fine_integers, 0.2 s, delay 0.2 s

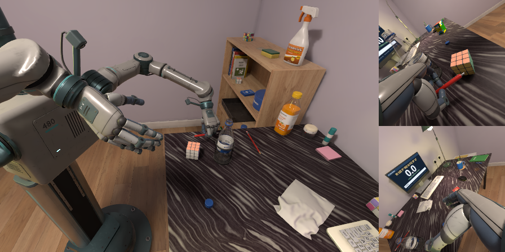R 426 -10 391, 45 73 -51, 72 -64 -27, 93, tips 15 -10 122, 21 103 119, 4 105 123, -13 105 119, -28 101 98. L 483 381 46, -3 -9 -100, -63 77 -5, 0, tips 18 -38 104, 20 -57 103, 7 -33 74, -8 -30 68, -17 -31 60. Camera 614 -291 623, -24 76 -60, 95 32 2
42650,-984,39098,-21667,-7755,-10247,9310,1486,-974,12204,2126,10338,11906,395,10507,12291,-1254,10537,11946,-2837,10150,9842,48318,38128,4638,10363,-29054,1198,0,1757,-3760,10368,1968,-5696,10329,663,-3258,7446,-826,-2967,6812,-1705,-3091,6020

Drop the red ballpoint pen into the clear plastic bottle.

42649,-986,39092,-21672,-7748,-10244,9310,1481,-970,12204,2128,10337,11907,393,10506,12291,-1256,10535,11947,-2838,10148,9843,49618,37364,10841,11666,-26565,4135,48,1776,-3984,10211,2016,-5377,10136,664,-3264,7464,-873,-2994,6684,-1611,-3098,6104
